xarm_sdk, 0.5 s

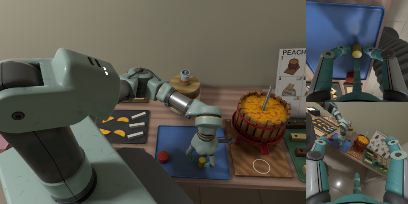R 341 -319 1214, 47 82 -33, 84 -52 -11, 142, tips 0 -82 147, 71 41 147, -71 41 147. L 432 84 828, 0 0 -100, -17 -99 0, 36, tips 0 26 147, 22 -13 147, -23 -13 147. Base. Camera 38 -217 1606, 39 60 -70, 79 -60 -7
right.set_servo_cartesian([341.3, -318.5, 1214.0, -161.9, -69.9, 41.2])
right.set_gripper_position(850)
right.move_thumb(0.0, -81.8, 146.7)
right.move_index(70.7, 40.8, 146.7)
right.move_middle(-70.7, 40.8, 146.7)
left.set_servo_cartesian([431.8, 84.2, 828.2, -179.8, 0.3, -9.7])
left.set_gripper_position(218)
left.move_thumb(0.0, 26.4, 146.5)
left.move_index(22.5, -12.9, 146.7)
left.move_middle(-23.0, -13.1, 146.8)
base.move(0.0, 0.0, 0.0)

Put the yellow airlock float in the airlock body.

right.set_servo_cartesian([341.2, -318.5, 1214.1, -161.9, -69.8, 41.1])
left.set_servo_cartesian([432.2, 84.0, 828.0, -180.1, 0.0, -9.7])
left.set_gripper_position(114)
left.move_thumb(0.0, 15.4, 146.5)
left.move_index(13.5, -7.9, 146.7)
left.move_middle(-13.0, -7.1, 146.8)
